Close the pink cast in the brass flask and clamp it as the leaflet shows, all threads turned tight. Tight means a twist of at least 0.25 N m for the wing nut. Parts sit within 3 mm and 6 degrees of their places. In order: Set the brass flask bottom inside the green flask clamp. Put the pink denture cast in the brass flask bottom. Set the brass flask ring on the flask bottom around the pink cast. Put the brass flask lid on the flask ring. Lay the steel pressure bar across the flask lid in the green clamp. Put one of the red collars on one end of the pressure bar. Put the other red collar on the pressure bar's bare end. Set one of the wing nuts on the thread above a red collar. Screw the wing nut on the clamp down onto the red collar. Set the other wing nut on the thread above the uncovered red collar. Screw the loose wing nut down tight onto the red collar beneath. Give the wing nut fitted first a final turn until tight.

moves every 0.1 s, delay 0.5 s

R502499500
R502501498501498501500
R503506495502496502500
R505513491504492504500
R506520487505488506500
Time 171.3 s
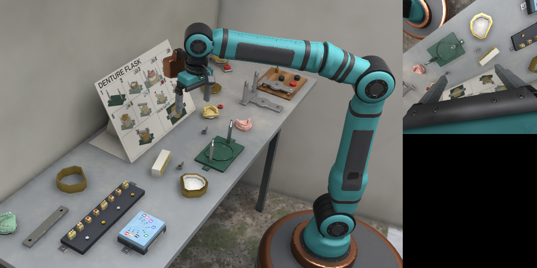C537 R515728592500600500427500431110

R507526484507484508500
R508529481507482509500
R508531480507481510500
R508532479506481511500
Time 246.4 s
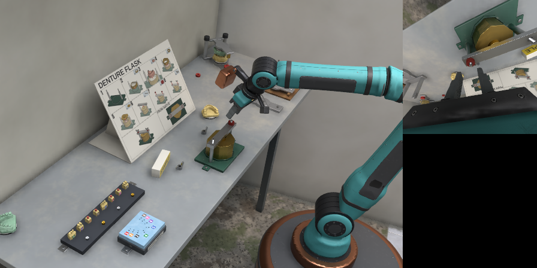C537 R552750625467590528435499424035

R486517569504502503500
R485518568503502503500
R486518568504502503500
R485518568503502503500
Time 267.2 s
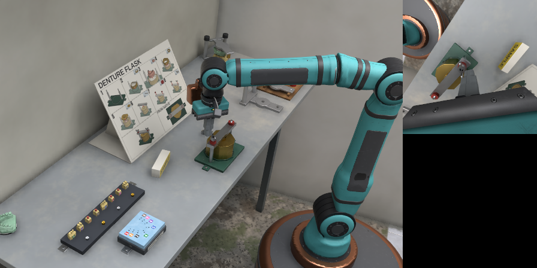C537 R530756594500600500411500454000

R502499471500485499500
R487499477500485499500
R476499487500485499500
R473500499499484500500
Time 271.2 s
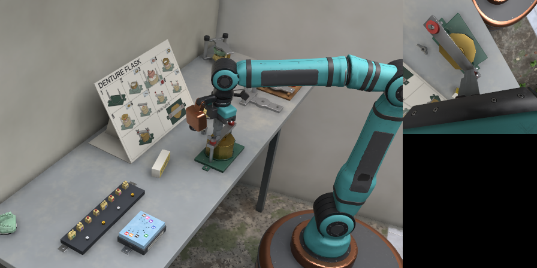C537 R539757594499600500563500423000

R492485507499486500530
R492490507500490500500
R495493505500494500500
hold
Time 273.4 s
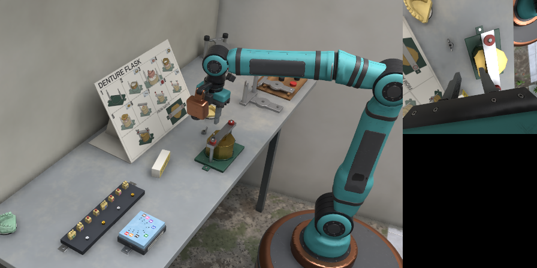C537 R532759621500600499584500446042

R500517505
R501510502
hold
R501501500
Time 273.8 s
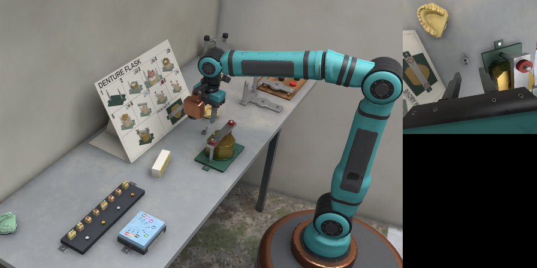C537 R530771635500600499584500446042

hold
hold
R501505500
R502511501
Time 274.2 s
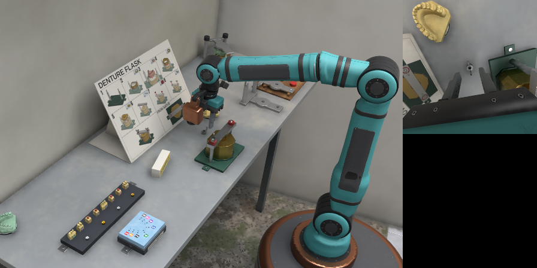C537 R530777637500600500584500446042

R502517501
R502518501
R502517500
R501514500
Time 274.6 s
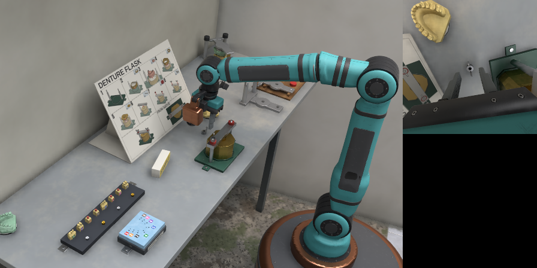C537 R530778637500600500584500446042

hold
hold
hold
R501499499500500500460
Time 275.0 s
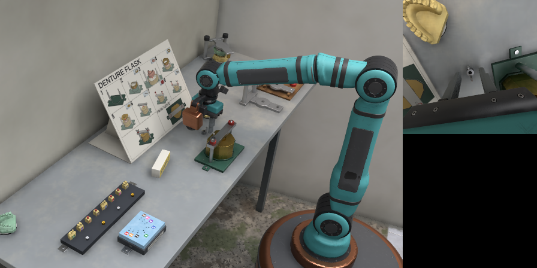C537 R530784637500600500584500446042

R501499499500501500460
R501499500500500500472
hold
R502499500500500500500
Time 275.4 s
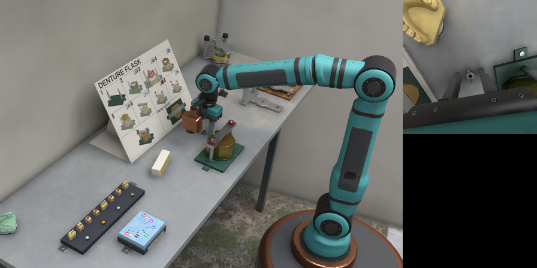C537 R530786637500600500584500446042

hold
hold
hold
R501490500
R502479499
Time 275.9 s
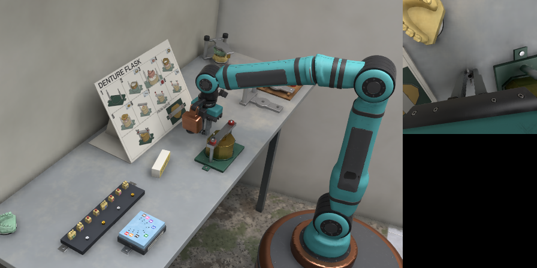C537 R530786637500600500584500446017

R505465497
R509454493
R516448489
R522447484
R530450478
R536455474
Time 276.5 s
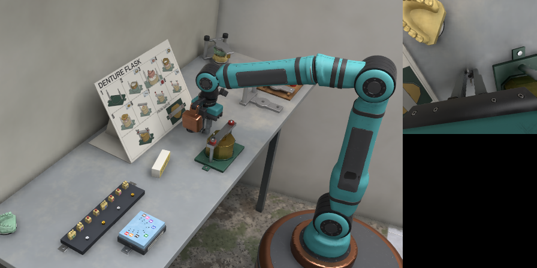C537 R530783637500600500584500446017

R539462472
R538469473
R531482478
R522494484
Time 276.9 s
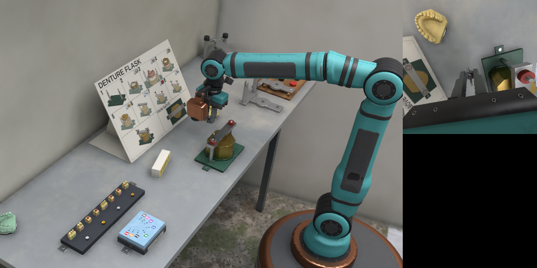C537 R535766633500600500584500446017

R513501490
R507502494
R504500497
hold
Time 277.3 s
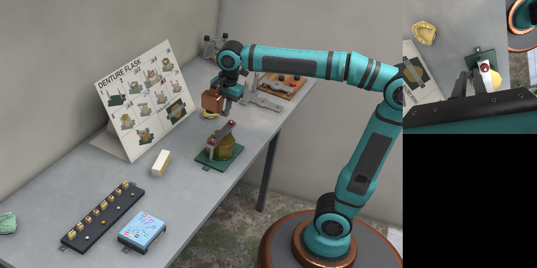C537 R547754624500600500584500446017

hold
hold
hold
R501504500
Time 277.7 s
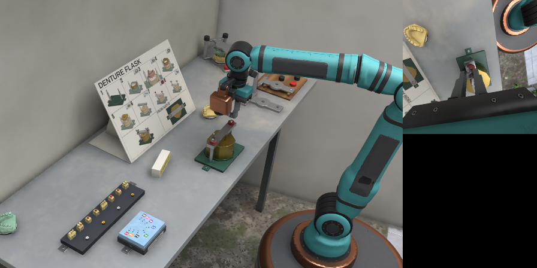C537 R552754621500600500584500446017

R501509501
R501512501
R501512500500503500500
R501508499501522500500
R501504499501544500500
R501501499500561501500
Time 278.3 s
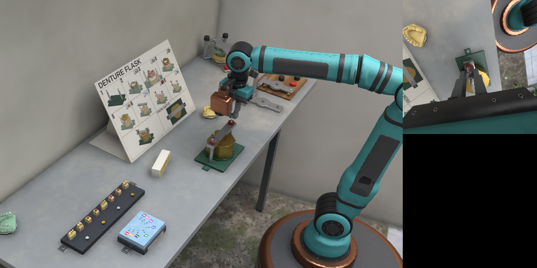C537 R552755621500600500584500446017

R501501500500569501500
R501501500500571501500
R501501500500571500500
R501501500500571500500
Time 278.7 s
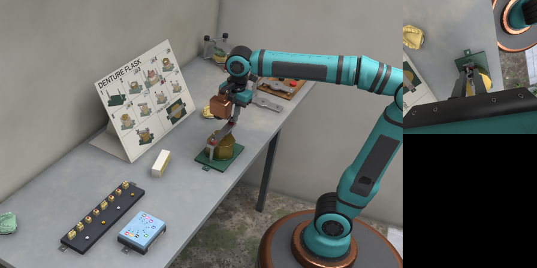C537 R552759621500600500577500436017

R500501500500572500500
R500501500501572500500
R500501500501572500500
R500501500501571500500
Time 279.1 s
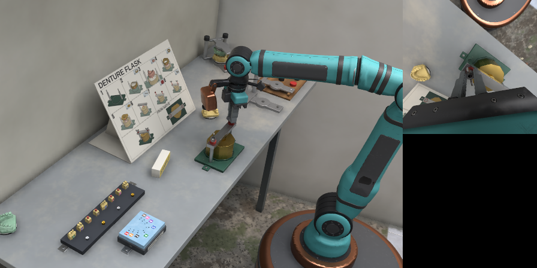C537 R552759621500600500511500401017

R501501500500571500500
R501500500500572500500
R501500501500572500500
R501500501500563500500
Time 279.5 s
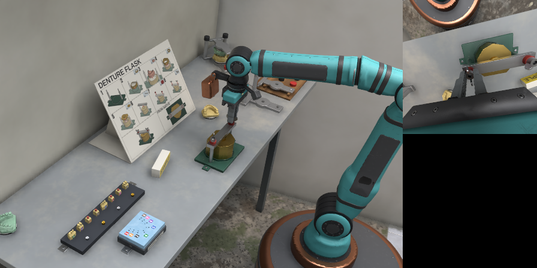C537 R552759621500600499435500424017

R501500501501542500500
hold
R501500501501508499500
hold
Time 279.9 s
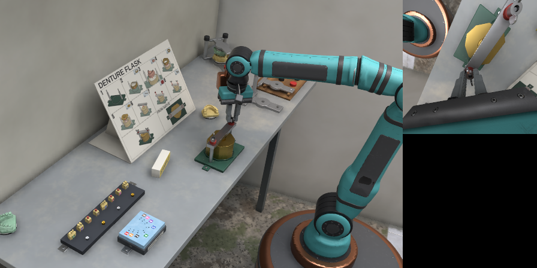C537 R552759621500600499400500496017

R501500501500501500500
hold
hold
R501500501500500500511
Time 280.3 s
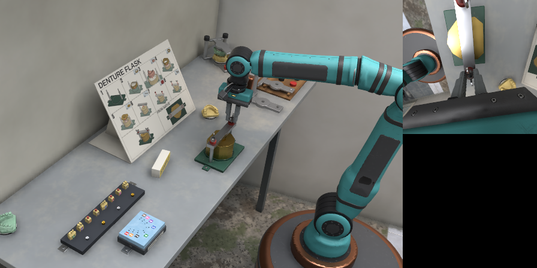C537 R552759621499600500409500540017

hold
R501500500
hold
hold
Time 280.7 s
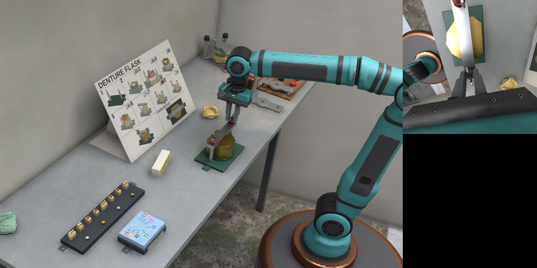C537 R552759621500600499409500542017

hold
R501491500
R501484500501500500500
R497480502
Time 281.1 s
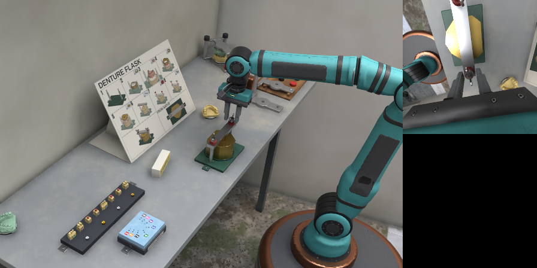C537 R552759621500600499409500542028

R492482503501499500472
R487490505500492500500
R487497506500484500500
R493504507500478500500
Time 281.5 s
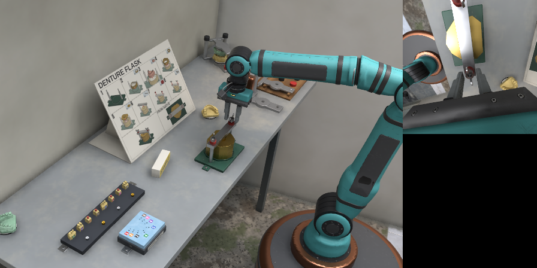C537 R552757621500600500409500542028

R500507508500476500500
R510506509500475500500
R517504509500475500500
R524502502500475501500
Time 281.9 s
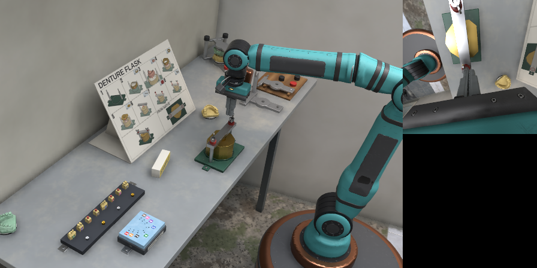C537 R548753623500600500406500535000

R526501493500475500500
R522500481500475500500
R512499474500475500500
R496499473500475500500
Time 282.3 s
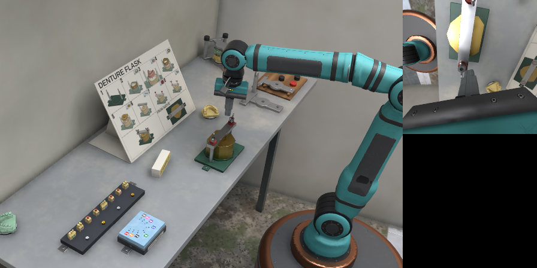C537 R550755626500600500400500507000

R484499478500475500500
R475500491500475500500
R473500503500475500500
R479500515499475500500
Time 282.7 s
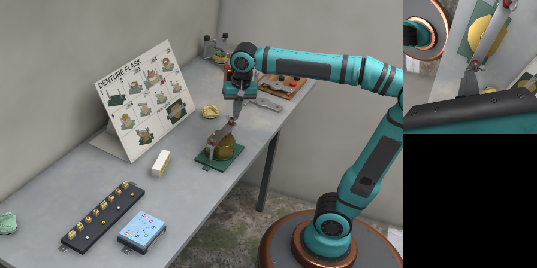C537 R556756622500600500402500479000

R491500525499475500500
R505500527500475501500
R520500520500475501500
R529499507501475501500
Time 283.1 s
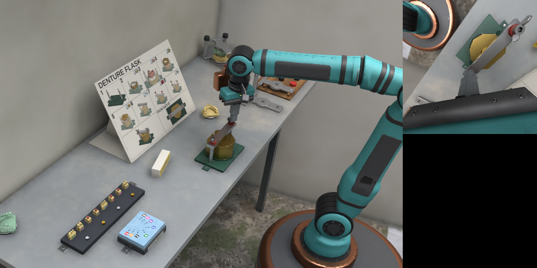C537 R550756618500600501412501452000

R529498494501475500500
R520498480501475500500
R509499473500475500500
R493499474500475500500
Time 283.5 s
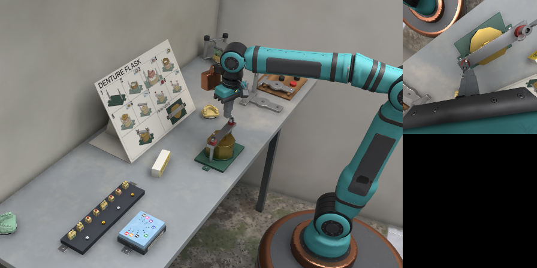C537 R549756625500600500430500429000

R480500481499475499500
R474500494500475499500
R474500508499475500500
R483499520499475501500
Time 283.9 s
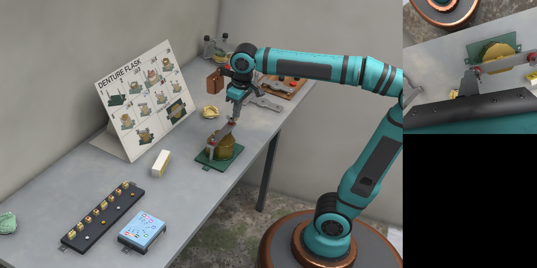C537 R556756621499600501453500412000

R493500526499475501500
R511499524500475501500
R523499518500475501500
R529499502501475501500
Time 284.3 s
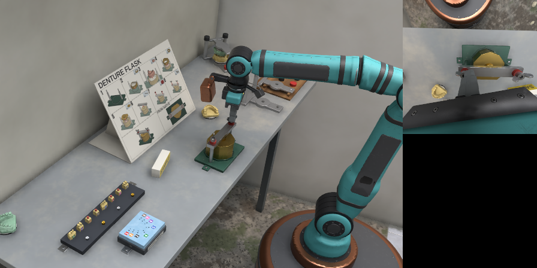C537 R550756618501600501480501402000

R528499489501475500500
R518499478501475500500
R503499472500475499500
R489499475500475499500
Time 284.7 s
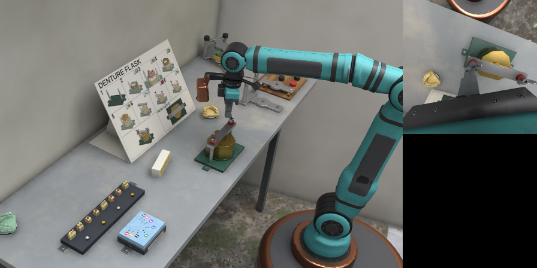C537 R550757625500600499509499400000

R477500484500475499500
R473500500499475500500
R475500511499475500500
R488499523499475500500
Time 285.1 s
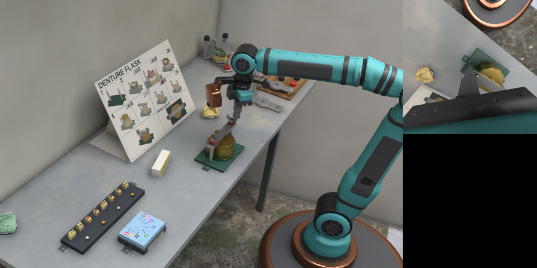C537 R556756621499600500537501407000

R498499527500475501500
R513500522500475501500
R526499513500475501500
R530499500501475500500
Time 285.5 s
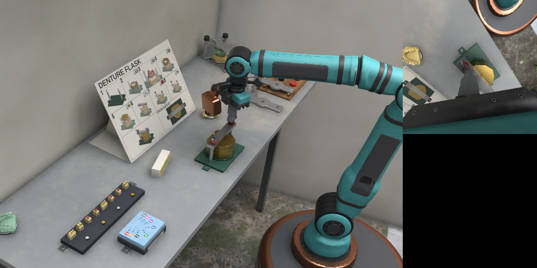C537 R549757618501600500562500422000

R526498488501475500500
R518499482501475500500
R509498481500475500500
R501493487500475499500
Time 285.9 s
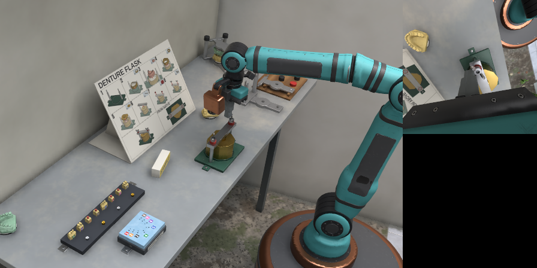C537 R551757625500600499582500443000

R497487493500475499540
R491487499500475500540
R485491504499476500540
R485499505499483500522
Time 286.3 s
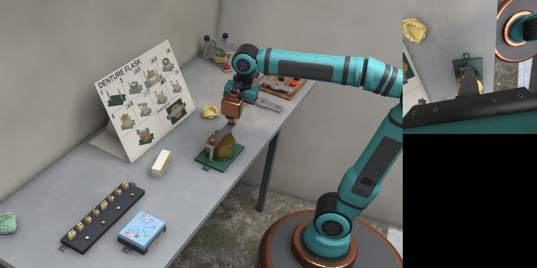C537 R557757622499600501595501469000

R490506503
R496511501
R499515500
R500514500
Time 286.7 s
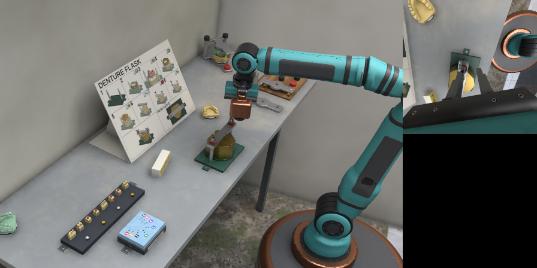C537 R555753620500600501600500497048

R500511499
hold
R501502499
R501500500
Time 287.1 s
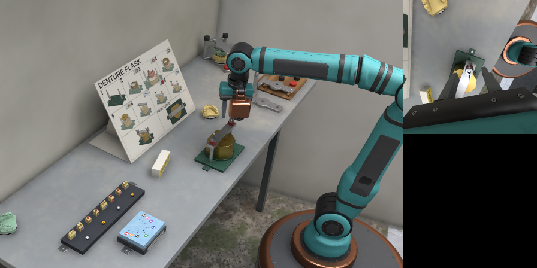C537 R552757621500600500600500505053

hold
hold
hold
R501499499500500500460
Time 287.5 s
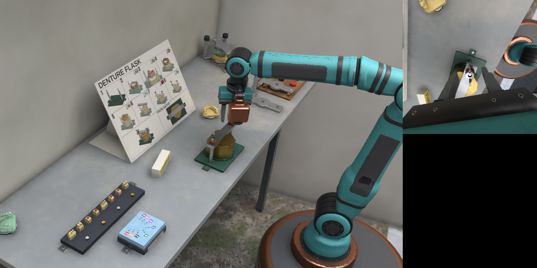C537 R552760621500600500600500505053

R501499499500500500460
R501499500500500500460
R501499500500500500476
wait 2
R501499500500512500500
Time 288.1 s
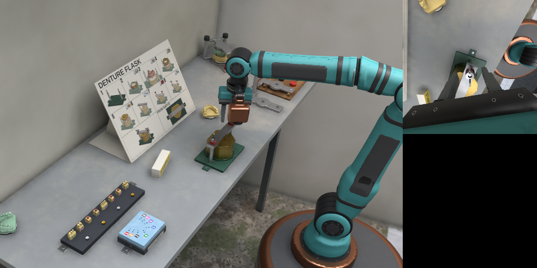C537 R552760621500600500600500505041

R501499500500532500500
R501499500500552500500
R501499500500563500500
R501499500501567500500
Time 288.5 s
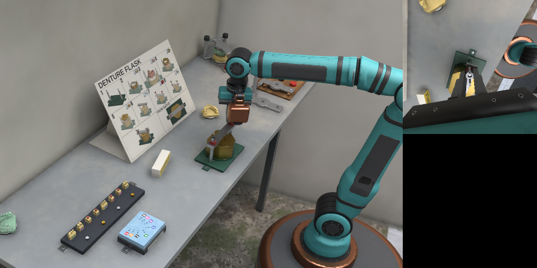C537 R552760621500600500600500505017

R501499500501567500500
R501499500501568500500
R501499500500568501500
R501499500500568501500
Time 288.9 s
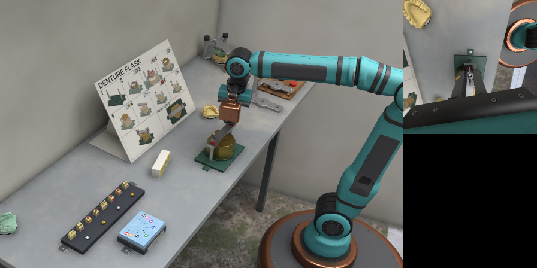C537 R552760621500600500591500459017

R501499500501568501500
R500499500501568500500
R500499500501569500500
R501499500501569500500
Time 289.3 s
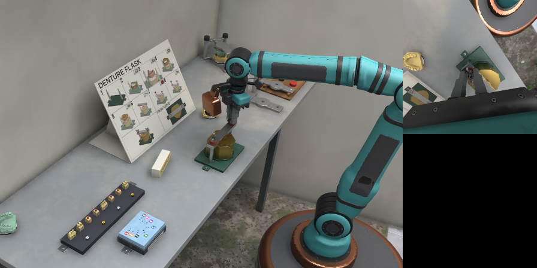C537 R552760621501600500536500407017

R501499500501569500500
R501499500501568500500
R501499500500568500500
R501499500500563500500
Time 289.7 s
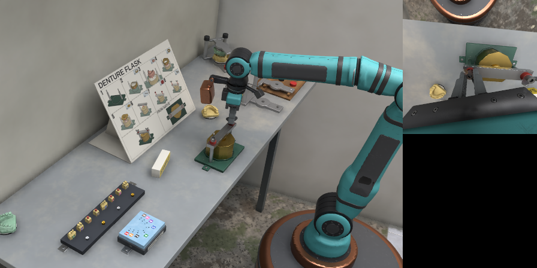C537 R552760621500600500461500408017

R501499500500553500500
R501499500501537500500
R501499500501522500500
hold
